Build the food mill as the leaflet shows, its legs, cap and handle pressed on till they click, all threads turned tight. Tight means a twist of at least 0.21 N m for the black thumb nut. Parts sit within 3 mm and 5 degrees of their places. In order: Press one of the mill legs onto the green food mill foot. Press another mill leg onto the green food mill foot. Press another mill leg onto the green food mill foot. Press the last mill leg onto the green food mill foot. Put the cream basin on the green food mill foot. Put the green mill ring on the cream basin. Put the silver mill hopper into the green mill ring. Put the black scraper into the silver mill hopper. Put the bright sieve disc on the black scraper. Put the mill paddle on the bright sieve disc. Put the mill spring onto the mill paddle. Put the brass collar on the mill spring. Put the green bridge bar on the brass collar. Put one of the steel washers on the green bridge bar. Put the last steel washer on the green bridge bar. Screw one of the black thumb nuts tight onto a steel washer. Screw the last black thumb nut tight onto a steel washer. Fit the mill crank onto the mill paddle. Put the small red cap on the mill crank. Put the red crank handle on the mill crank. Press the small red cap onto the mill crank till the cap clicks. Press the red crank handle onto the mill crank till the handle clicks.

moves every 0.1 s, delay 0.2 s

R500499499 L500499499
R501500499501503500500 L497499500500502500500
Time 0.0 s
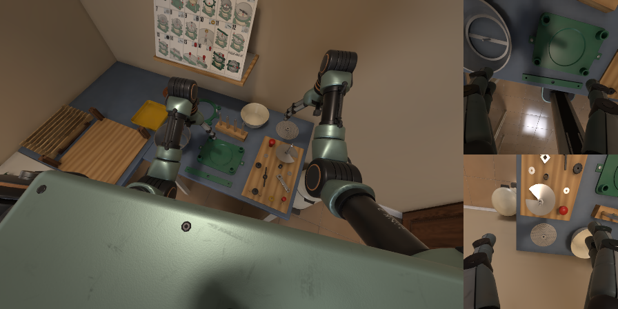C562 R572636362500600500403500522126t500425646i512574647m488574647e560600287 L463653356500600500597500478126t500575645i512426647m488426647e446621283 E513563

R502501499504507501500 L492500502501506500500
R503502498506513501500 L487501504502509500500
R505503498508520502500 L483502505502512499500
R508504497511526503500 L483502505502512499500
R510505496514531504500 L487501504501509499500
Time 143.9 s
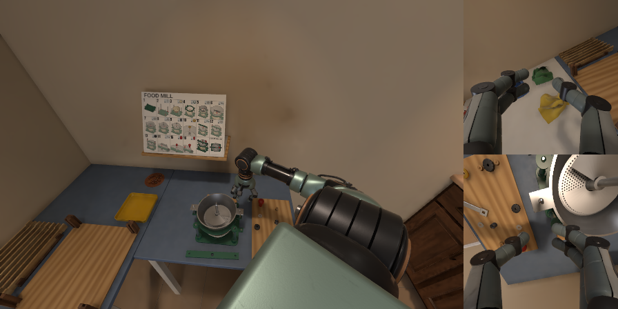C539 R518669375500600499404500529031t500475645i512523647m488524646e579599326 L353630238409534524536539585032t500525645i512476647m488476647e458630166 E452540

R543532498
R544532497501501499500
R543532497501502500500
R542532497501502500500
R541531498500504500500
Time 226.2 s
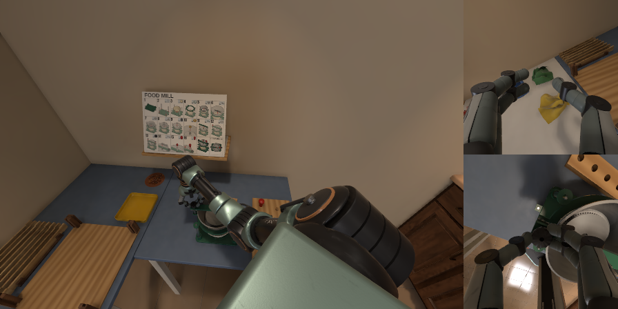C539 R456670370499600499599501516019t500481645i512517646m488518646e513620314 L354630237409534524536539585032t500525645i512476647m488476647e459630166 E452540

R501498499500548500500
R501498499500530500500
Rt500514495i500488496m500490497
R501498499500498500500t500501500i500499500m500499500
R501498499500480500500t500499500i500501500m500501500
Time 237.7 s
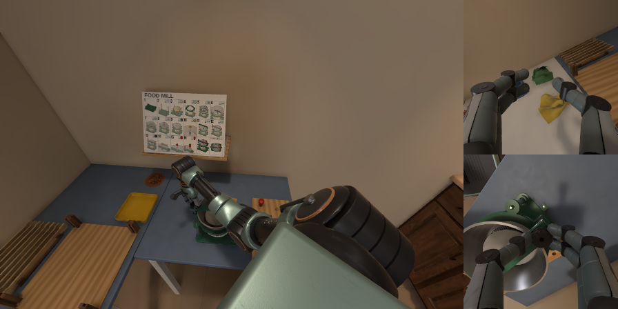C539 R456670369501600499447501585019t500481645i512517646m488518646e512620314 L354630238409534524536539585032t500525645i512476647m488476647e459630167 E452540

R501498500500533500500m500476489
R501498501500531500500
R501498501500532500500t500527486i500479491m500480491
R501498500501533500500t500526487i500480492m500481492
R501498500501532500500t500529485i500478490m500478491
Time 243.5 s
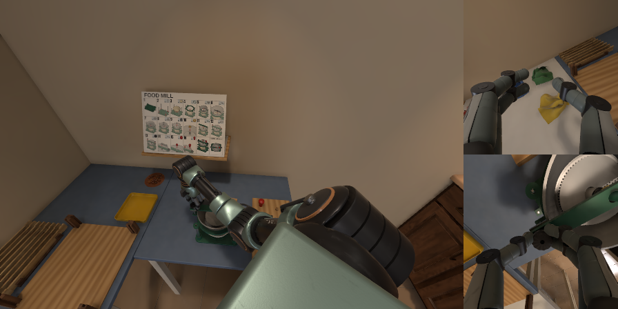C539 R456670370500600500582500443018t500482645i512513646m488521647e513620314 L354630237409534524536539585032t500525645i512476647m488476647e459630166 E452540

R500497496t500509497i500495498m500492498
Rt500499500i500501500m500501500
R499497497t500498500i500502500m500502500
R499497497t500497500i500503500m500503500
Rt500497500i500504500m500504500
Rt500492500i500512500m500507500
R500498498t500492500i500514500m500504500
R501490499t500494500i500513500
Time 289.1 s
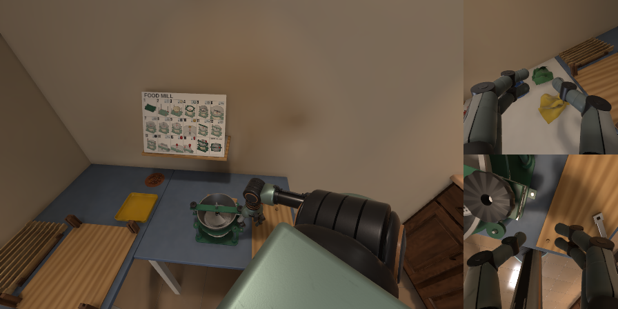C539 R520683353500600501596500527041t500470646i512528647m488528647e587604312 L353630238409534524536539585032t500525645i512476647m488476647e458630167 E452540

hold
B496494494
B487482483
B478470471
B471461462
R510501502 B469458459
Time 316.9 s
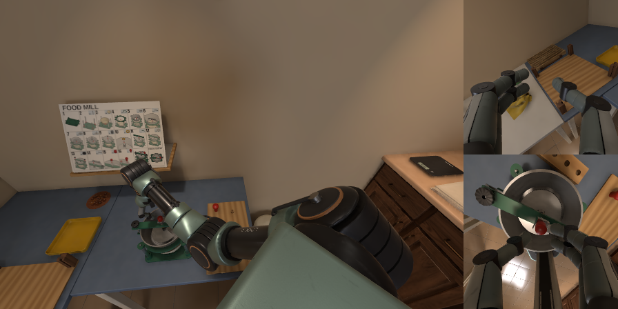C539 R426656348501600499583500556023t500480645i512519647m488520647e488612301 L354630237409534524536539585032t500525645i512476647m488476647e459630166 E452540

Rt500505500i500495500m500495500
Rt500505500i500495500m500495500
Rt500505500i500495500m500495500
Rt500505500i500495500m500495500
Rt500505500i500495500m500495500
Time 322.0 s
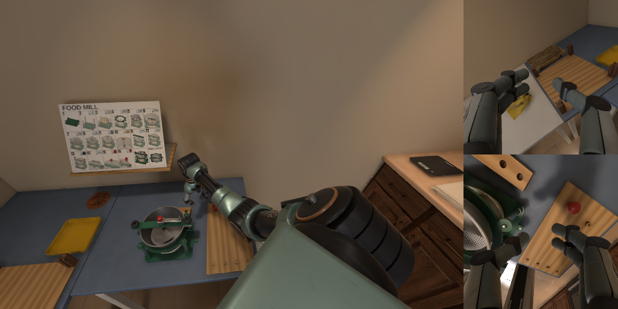C539 R460674377502600498579500561031t500475645i512523647m488523647e512618319 L354630237409534524536539585032t500525645i512476647m488476647e459631166 E452540

R500514500e499516501 L500514499e499517501
R501508500e499509501 L500508499e499510501
hold
R501499499
hold
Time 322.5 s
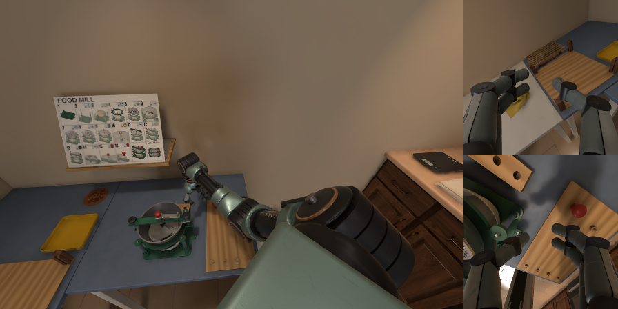C539 R460673377503600497579499561031t500475645i512523647m488523647e513617319 L354630237409534523536539585032t500525645i512476647m488476647e459629166 E452540

hold
R507505505500501500500t500498501i500502500m500502500
R515511511500502501500t500491501i500510500m500510500
R525513518501502501500
R530513523501502501500t500493500 L502499500
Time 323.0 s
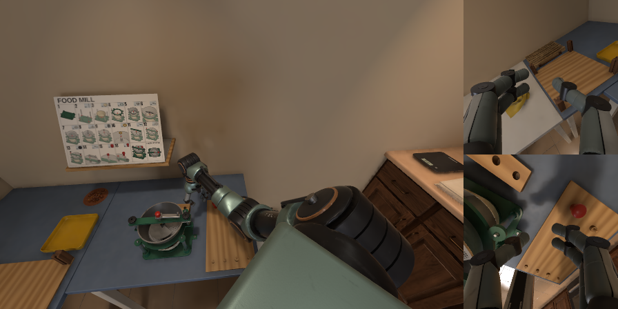C539 R462675379503600498580499560033t500474645i512524647m488524647e515617321 L354630237409534524536539585032t500525645i512476647m488476647e459630166 E452540

R532514525501503502500
R529515523502503502500
R521516515501502501500
R512515508
R504508503
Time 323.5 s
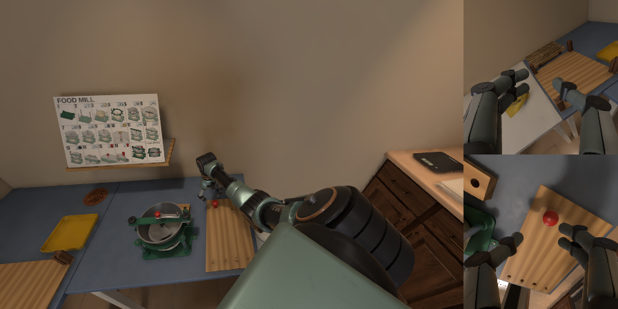C539 R476683390500600499582500557050t500466646i512533647m488533647e522614327 L354630237409534524536539585032t500525645i512476647m488476647e459630166 E452540

R501502500501500500500
hold
hold
R500509498
R499520498
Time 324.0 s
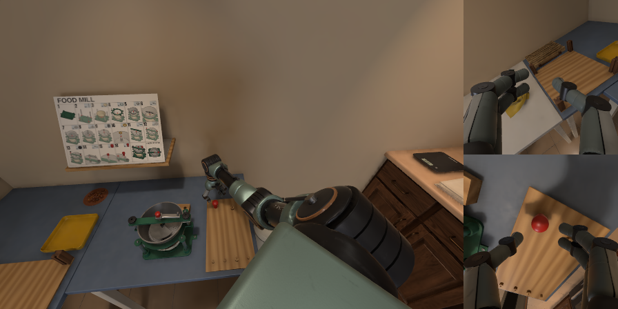C539 R478687392500600500583500556050t500466646i512533647m488533647e523614327 L354630237409534524536539585032t500525645i512476647m488476647e459630166 E452540

R499523498501500500500
R499520499t500505500i500495500m500495500
R500515499t500512500i500488500m500487500
R500509499t500513500i500488500
Rt500513500i500487500m500487500
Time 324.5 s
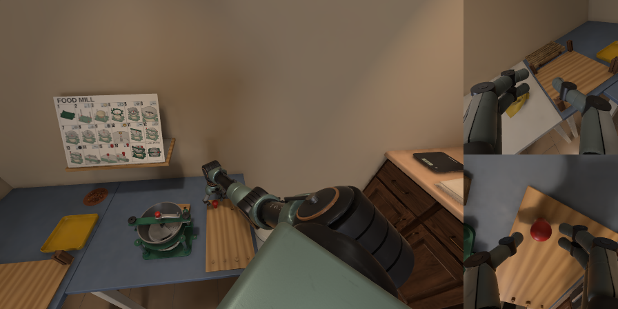C539 R478697392500600500583500556047t500468646i512532647m488531647e518612328 L354630237409534524536539585032t500525645i512476647m488476647e459630166 E452540

R501500499t500506500i500495500m500495500
Rt500510496i500492497m500493497
Rt500522490i500483493m500484493
Rt500532482i500474488m500475488
hold
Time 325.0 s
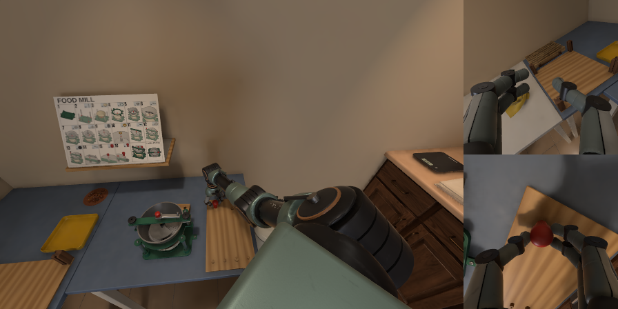C539 R477699392500600500583500556025t500479646i512522647m488520647e517612328 L354630237409534524536539585032t500525645i512476647m488476647e459630166 E452540

Rt500531483i500473489m500475490
hold
hold
R501491499
R500483498
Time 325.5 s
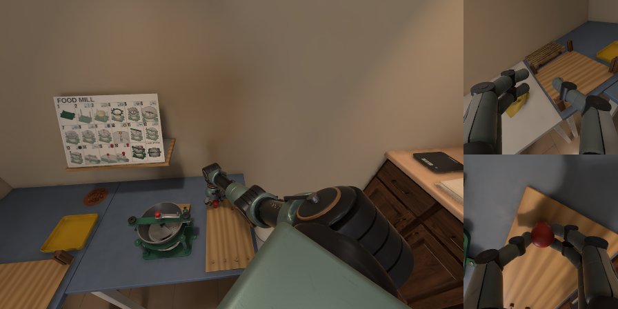C539 R478699392500600500583500556022t500481645i512521647m488519646e517612328 L354630237409534524536539585032t500525645i512476647m488476647e459630166 E452540

R496481496500498500500
R492483494500495500500
R492490495500493500500
R494497497500493500500
R496500499
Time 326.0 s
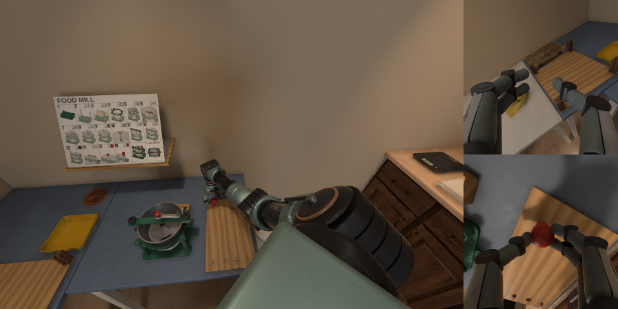C539 R475692390500600501580500560022t500481645i512521647m488519646e519614326 L354630237409534524536539585032t500525645i512476647m488476647e459630166 E452540

hold
R501499499500499500500
hold
hold
B500500499
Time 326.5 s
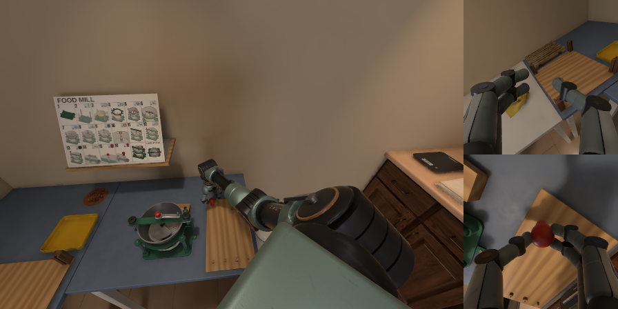C539 R474692390500600500576500565022t500481645i512521647m488519646e518614326 L354630237409534524536539585032t500525645i512476647m488476647e459630166 E452540

B500505493
B501513482
B502522470
B504531457
B505539446
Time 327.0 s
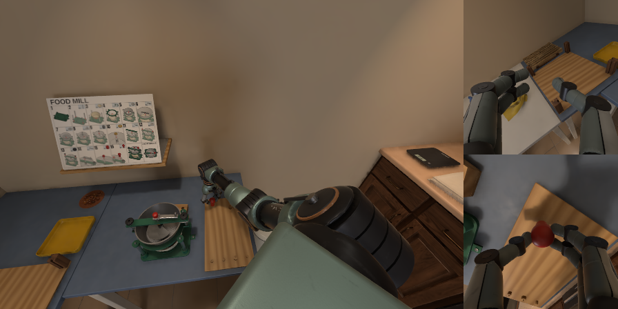C540 R473692390500600500576500565022t500481645i512521647m488519646e517614325 L353629237409534523536539585032t500525645i512476647m488476647e458630165 E452540

B506545439
Rt500530484i500472488m500475489 B507549433
B508553427
B508554424
B508554424
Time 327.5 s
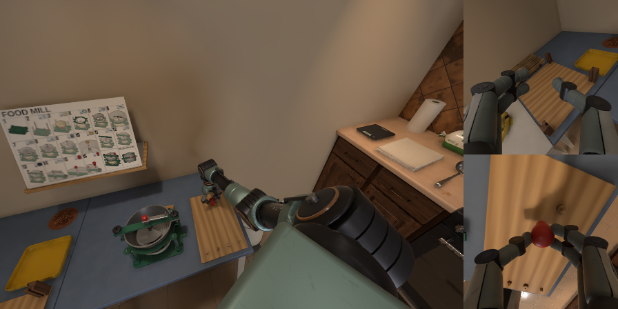C539 R474692390500600500576500565022t500481645i512521646m488519646e518614327 L353630238409534524536539585032t500525645i512476647m488476647e459630167 E452540

B508551428
B507550431
B506544438
B505537448
B504530457
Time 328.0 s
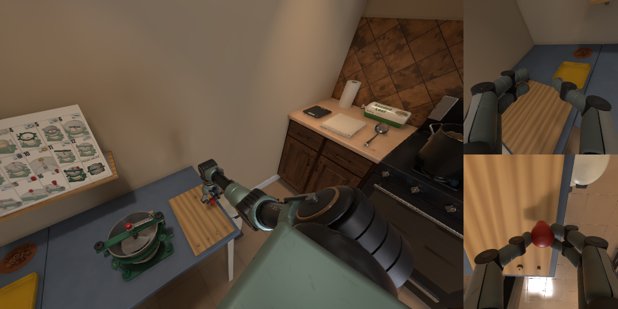C539 R474692391500600501576500565022t500481645i512521646m488519646e519614327 L354630238409534524536538585032t500525645i512476647m488476647e460630168 E452540

B502521470
B501512483
hold
hold
hold
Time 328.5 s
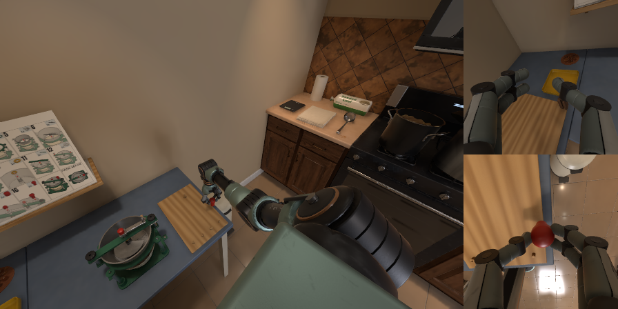C539 R474692390500600501576500565022t500481645i512521646m488519646e519614327 L354630238409534524536538585032t500525645i512476647m488476647e460630167 E452540

hold
hold
hold
hold
hold
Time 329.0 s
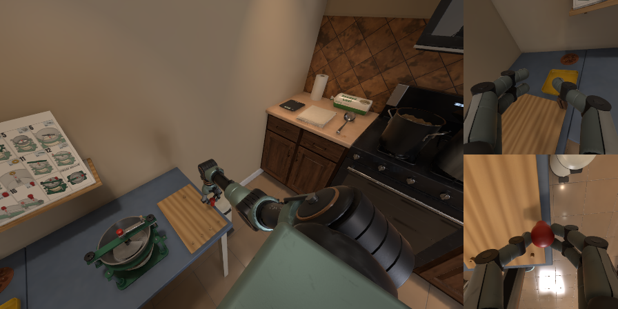C539 R474692390500600500576500565022t500481645i512521646m488519646e518614326 L354630237409534524536539585032t500525645i512476647m488476647e459630166 E452540

hold
R492489494500501500500 L505501507500505500500t500502500i500498500m500498500
R481479487500502499500 L510504516499510500500
R472471481500502499500 L515507525499516499500t500502500m500498500
R468466478 L518509533499521499500
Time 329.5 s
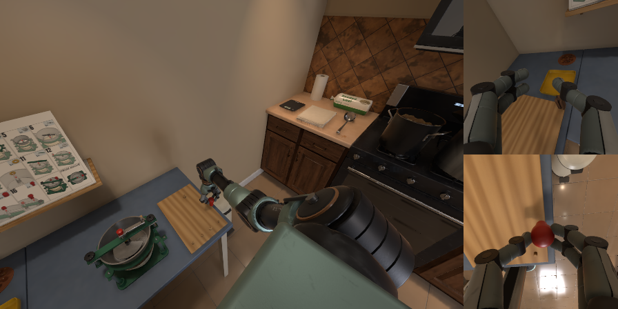C539 R470688388500600500577500564022t500481645i512521646m488519646e517615324 L356631241411534530542539582034t500526645i512474647m488475647e460630167 E452540

R465464475500501500500 L521509539500525499500
R465465474 L522507542500526500500
R465466474 L521505544500525501500
R464466474 L521504546501526501500
R465467473500499500500 L521502546502526500500
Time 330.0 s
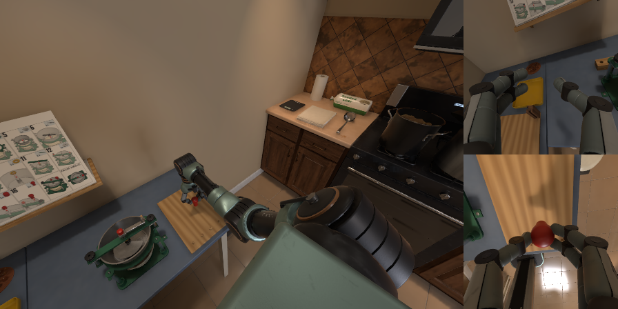C539 R451669375500600501578499562022t500481645i512521646m488519646e507616318 L367636264431535563572540556036t500527645i512474647m488474647e463631171 E452540

R466468472 L521502546502525500500
R465468473500499500500 L521501545503524500500
R465468472500498500500 L521501547503524500500
R466469472500498500500 L520502546502523500500
R464469470499498501500 L521502547503524499500
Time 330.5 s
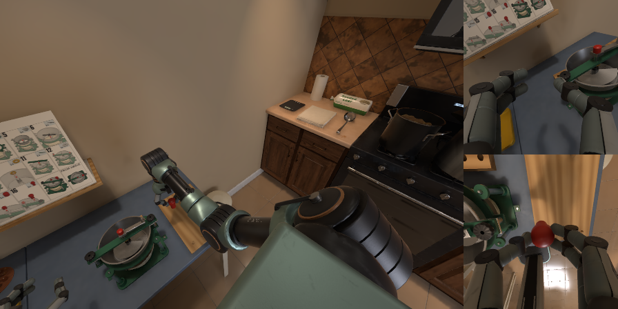C539 R432652360501600501577499564022t500481645i512521646m488519646e491611310 L379637289465532588589539521036t500527645i512474647m488474647e457633185 E452540

R464471470499498500500 L521504547503523498500
R466474471500498500500 L521506546502522498500
R471481474500498500500 L522508546501522498500
R479490480 L523512544500521498500
R489495488 L523517543498521498500
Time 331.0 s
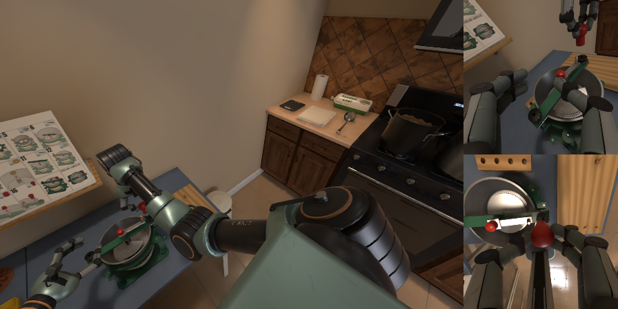C539 R413638345500600501574499567022t500481645i512521646m488519646e477601302 L391641315504528596592537485036t500527645i512474647m488474647e448630206 E452540

L522520538497519498500
R502499499 L518517530497515498500
L513513519498510499500
Rt500529485i500471487 L508506509499505500500
hold
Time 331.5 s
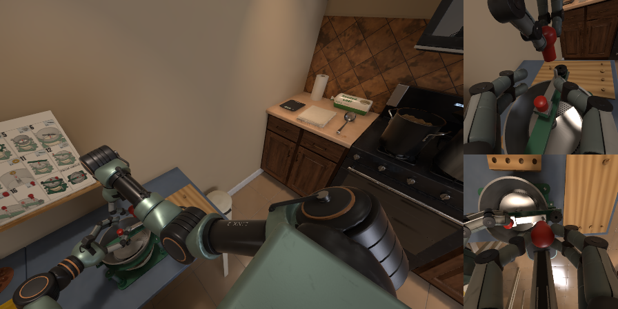C539 R410637342500600500574499567022t500481645i512521646m488519646e475599300 L401651333534531589584533457036t500527645i512474647m488474647e436622223 E452540

hold
hold
R501507502 L504507502499502500500
R502514504501500499500 L507514505500504500500
R502514503 L508516507500504500500
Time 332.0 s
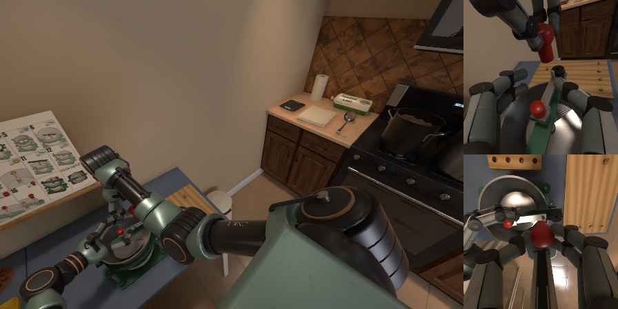C539 R410638342500600501574499567022t500481645i512521646m488519646e475599301 L402652335536531588583532455036t500527645i512474647m488474647e435621226 E452540

R501509500 L508516506500504500500
R501505499 L507512504
R502504498 L505508502500501501500
R502503499 L504503500
R501503499 L502500499
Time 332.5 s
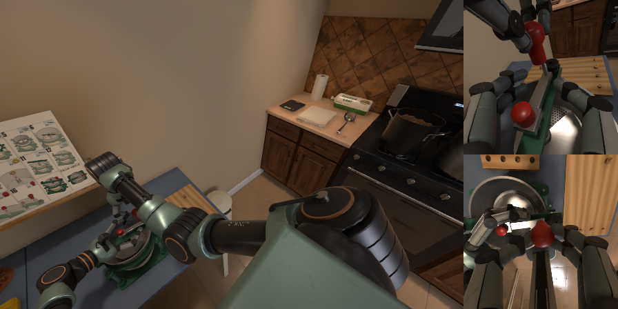C539 R410644343501600501574498567022t500481645i512521646m488519646e476600300 L406660337541531586580533450036t500527645i512474647m488474647e432617229 E452540

R501504499
R501505499
R501504499
R501504499
hold
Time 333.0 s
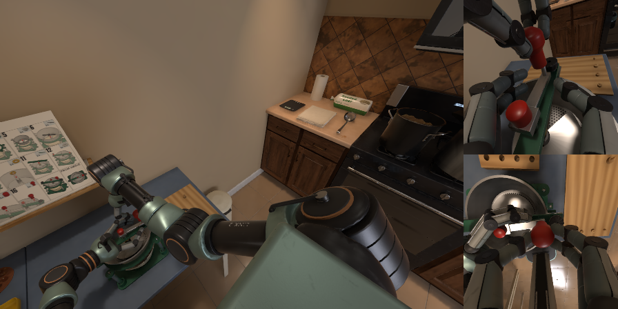C539 R410647343501600501574498567022t500481645i512521646m488519646e476601300 L406661338541531586580533450036t500527645i512474647m488474647e432617230 E452540

R501502499
hold
hold
R501497499
R501493499
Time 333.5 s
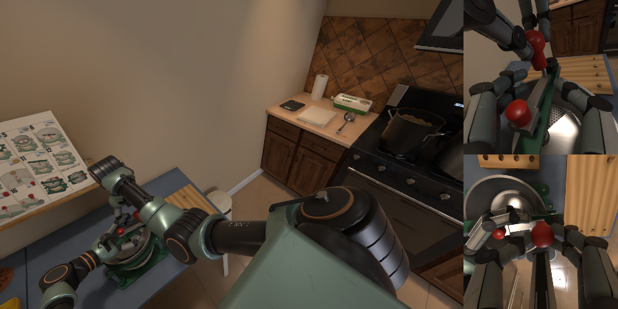C539 R410647343501600501574498567022t500481645i512521646m488519646e476601301 L406661338541531586580533450036t500527645i512474647m488474647e431617230 E452540

R501490499
R501488499
R501488498
R501489499
hold
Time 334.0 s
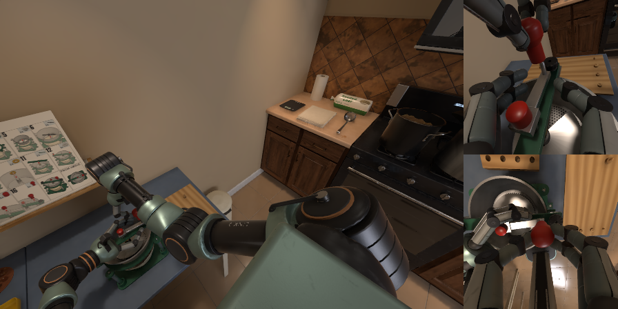C539 R410643343501600501574498567022t500481645i512521646m488519646e476600300 L406661337541531586580533450036t500527645i512474647m488474647e432617229 E452540

hold
R502499499
hold
hold
R501503499
R500506499501500500500
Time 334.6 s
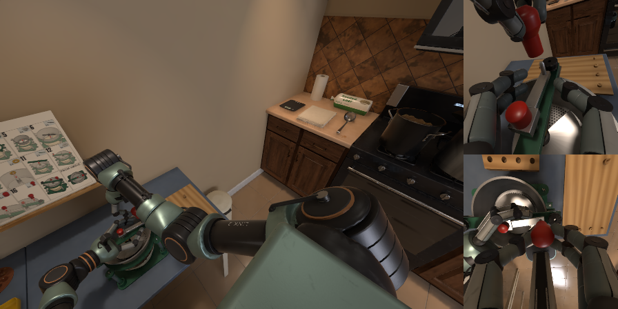C539 R410641343501600501574498567022t500481645i512521646m488519646e476600300 L406661337541531586580533450036t500527645i512474647m488474647e432617230 E452540

R501506499
R501504499
R501504499
R501504499
R502504499
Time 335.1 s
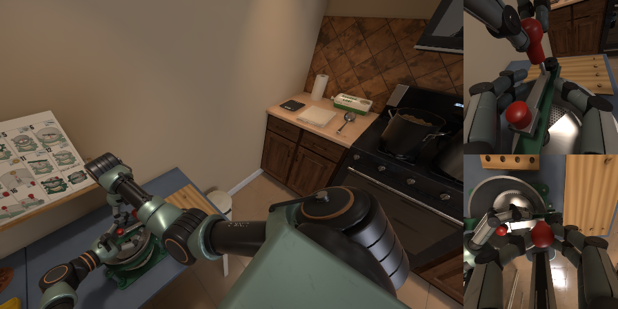C539 R410644343501600502574498567022t500481645i512521646m488519646e476600300 L406661338541531586580533450036t500527645i512474647m488474647e432617230 E452540

R502504500
R501504499
R501504499
R501503499
hold
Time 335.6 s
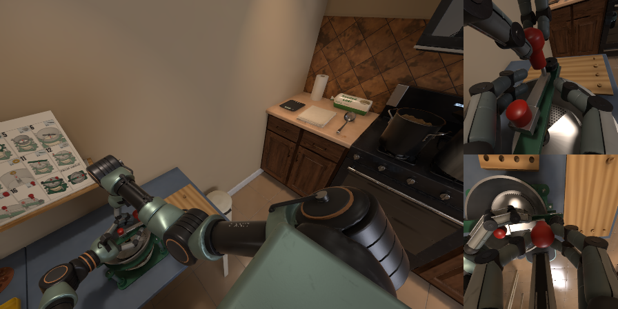C539 R410647343501600502574498567022t500481645i512521646m488519646e476601300 L406661338541531586580533450036t500527645i512474647m488474647e432617230 E452540

hold
R501498499
R501494499
R501490499
R501488499
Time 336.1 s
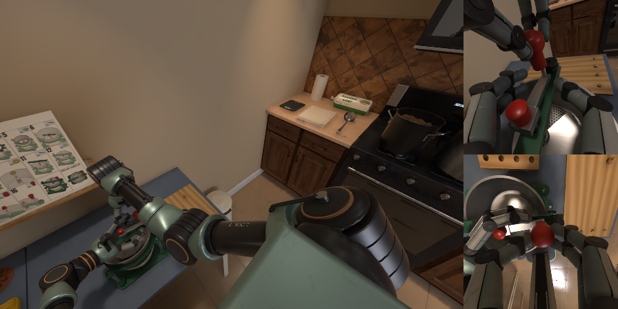C539 R410647343502600502574498567022t500481645i512521646m488519646e476601300 L406661338541531586580533450036t500527645i512474647m488474647e432617230 E452540

R502489499
R502490499
R501493499
hold
Rt500529486i500471486
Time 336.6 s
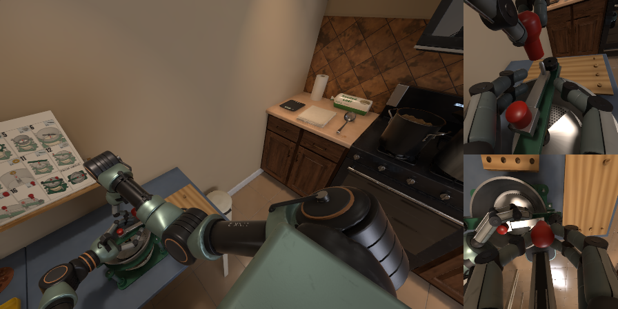C539 R410642343501600502574498567022t500481645i512521646m488519646e476600300 L406661337541531586580533450036t500527645i512474647m488474647e432617230 E452540

hold
hold
R502502499501500500500
R502506500
R502506500
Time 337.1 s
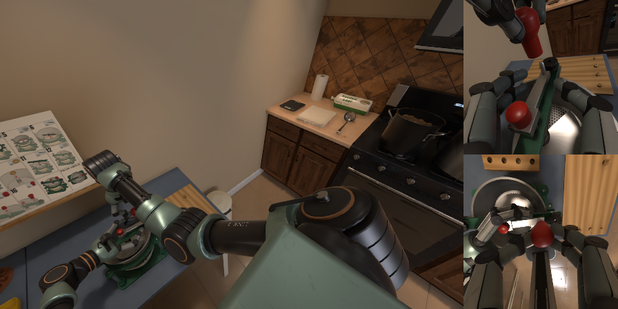C539 R410642343501600503574497567022t500481645i512521646m488519646e476600300 L406661337541531586580533450036t500527645i512474647m488474647e432617230 E452540

R501505500
R501504499
R501504499
R501503499
R502504499
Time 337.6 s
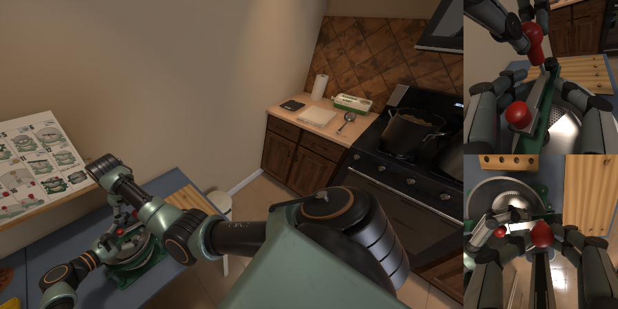C539 R410645343501600503574497567022t500481645i512521646m488519646e476601300 L406661337541531586580533450036t500527645i512474647m488474647e432617230 E452540

R502504499
R501504499
R501504499
hold
hold
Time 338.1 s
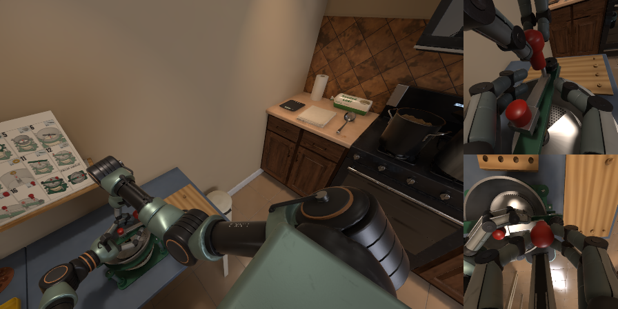C539 R410647343501600503574497567022t500481645i512521646m488519646e476601300 L406661338541531586580533450036t500527645i512474647m488474647e431617230 E452540

R502497499
R502493499
R501491499
R501489499
R501488499
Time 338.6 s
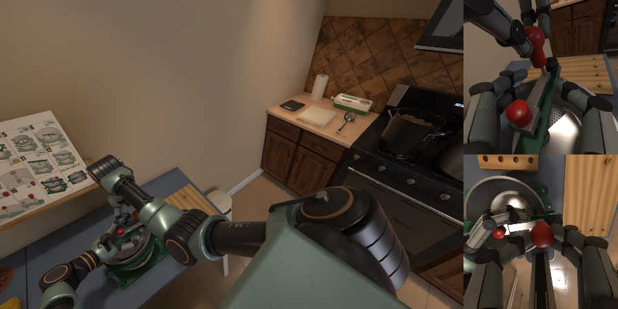C539 R410645343501600503574497567022t500480645i512520646m488519646e476601300 L406661338541531586580533450036t500527645i512474647m488474647e432617230 E452540

R501489499
R501493499
R501497499
hold
hold
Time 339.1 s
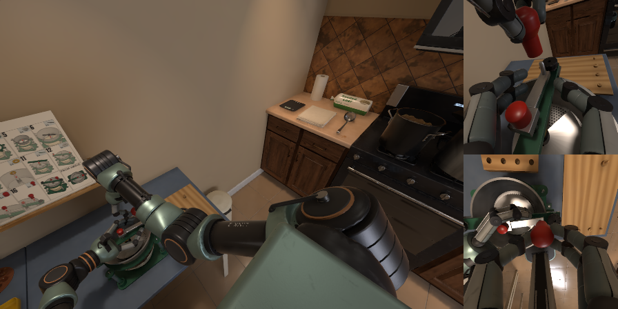C539 R410641343501600503574497567022t500480645i512520646m488519646e476600300 L406661337541531586580533450036t500527645i512474647m488474647e432617230 E452540

R501502499
R500505499499500500500
R500506500
R501504500
R501504499
R501504499
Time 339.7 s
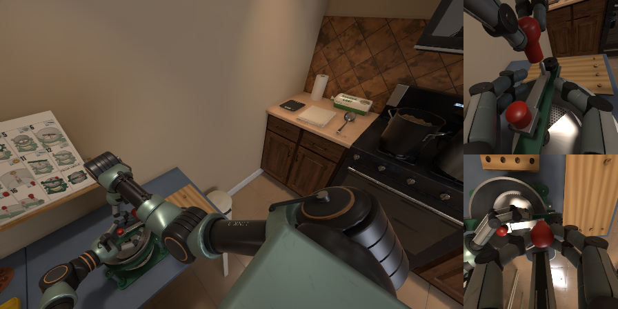C539 R410644343502600502574498567022t500480645i512520646m488519646e476600301 L406661337541531586580533450036t500527645i512474647m488474647e432617230 E452540

R501504499
R502504499
R502504499
R501504499
R501504499
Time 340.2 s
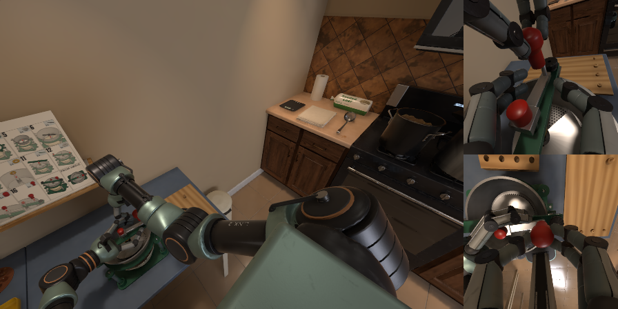C539 R410646343501600502574498567022t500480645i512520646m488519646e476600301 L406661338541531586580533450036t500527645i512474647m488474647e432617230 E452540

hold
hold
hold
hold
hold
hold
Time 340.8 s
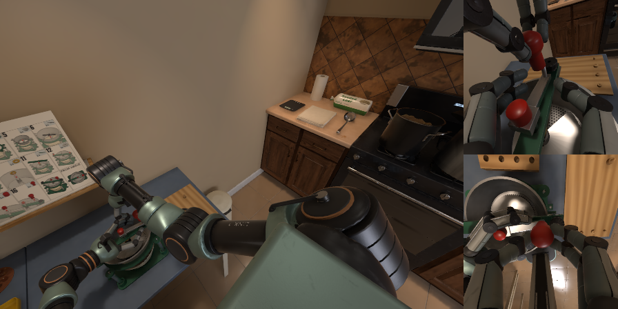C539 R409647344501600502574498567022t500480645i512520646m488518646e476600301 L406661338541531586580533450036t500527645i512474647m488474647e431617230 E452540

hold
hold
hold
hold
hold
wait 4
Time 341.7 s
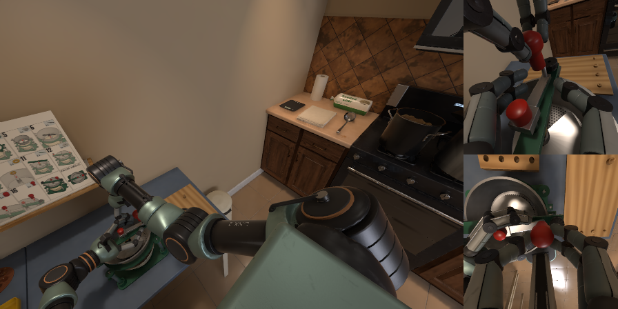C539 R409647344501600502574498567022t500480645i512520646m488518646e476600301 L406661338541531586580533450036t500527645i512474647m488474647e431617230 E452540

hold
hold
hold
hold
hold
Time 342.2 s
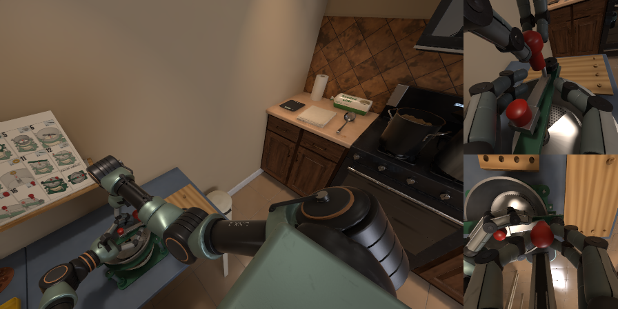C539 R409647344501600502574498567022t500480645i512520646m488518646e476600301 L406661338541531586580533450036t500527645i512474647m488474647e431617230 E452540

hold
hold
hold
hold
hold
hold
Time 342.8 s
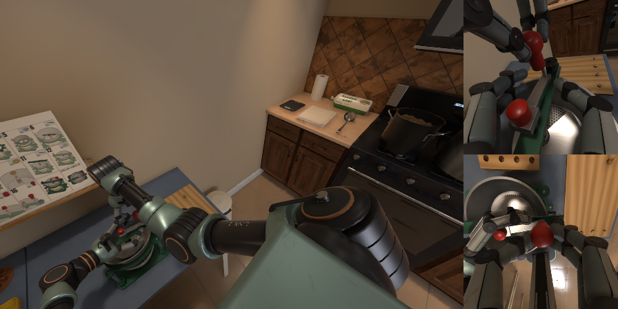C539 R409647344501600502574498567022t500480645i512520646m488518646e476600301 L406661338541531586580533450036t500527645i512474647m488474647e431617230 E452540

hold
hold
hold
hold
hold
